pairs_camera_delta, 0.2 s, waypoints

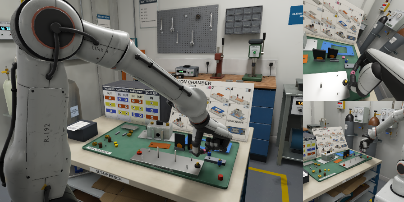R 204 203 813, -5 91 41, 85 -18 49, 3, tips 24 49 154, 26 83 156, 9 62 95, -14 58 85, -31 58 77. Base. Camera 491, -3 -96 -27

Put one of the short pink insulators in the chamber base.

position x=-80 y=-15 z=+27 rotation rx=-0.8 ry=-24.3 rz=-6.4 grip=-3 thumb thumb_x=+1 thumb_y=+4 thumb_z=-1 index index_x=+1 index_y=-4 index_z=-1 middle middle_x=+0 middle_y=+2 middle_z=-5 ring ring_x=+0 ring_y=+3 ring_z=-5 little little_x=+1 little_y=+1 little_z=-3 | base forward=+0 left=+0 turn_left=+0.0
